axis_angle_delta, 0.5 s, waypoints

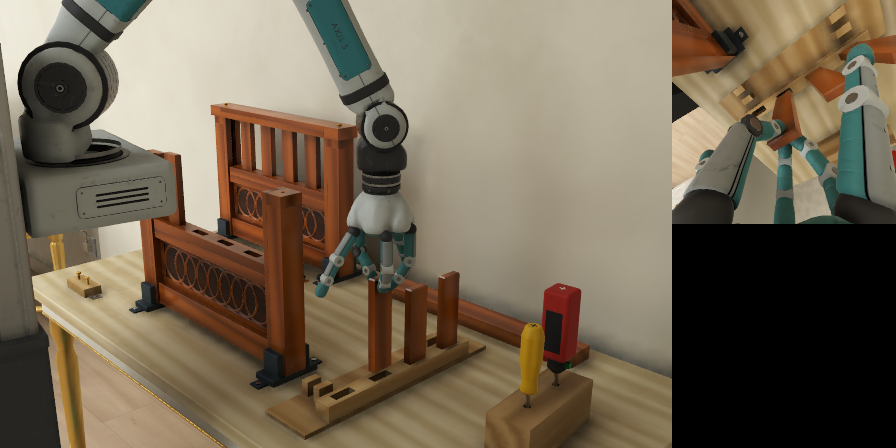R 457 -199 202, 0 0 -100, 18 -98 0, 10, tips 0 -12 146, 100 -32 140, 7 12 146, -7 12 145, -98 -32 141. Base. Camera -218 -1112 650, 52 80 -30, 84 -55 -1

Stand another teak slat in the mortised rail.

position: 0.0 2.6 10.5; rotation: 0.01 0.01 1.00 18.8; gripper: 1.4; thumb: 0.0 3.0 -2.5; index: 0.0 0.0 0.0; middle: -1.2 -2.5 -2.0; ring: 1.2 -2.3 -1.8; little: 0.7 0.2 0.3
base: 0.0 0.0 0.0
